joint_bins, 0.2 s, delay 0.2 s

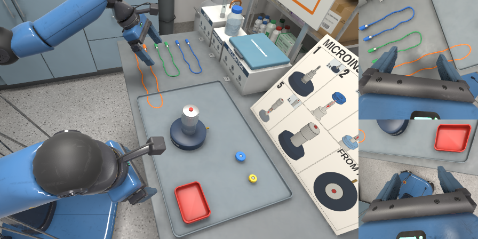R joints -8 -3 117 18 -98 160, 450 -95 120, 23 34 -91, 56 -81 -16, 88. L joints 26 -8 120 8 -83 138, 453 367 116, 49 10 -87, -22 -95 -23, 94. Torso joints 785. Camera 521 -291 564, 4 62 -79, 100 -1 4

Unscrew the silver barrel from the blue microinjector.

110 155 107 116 111 135 216 128 128 129 128 128 128 255 128
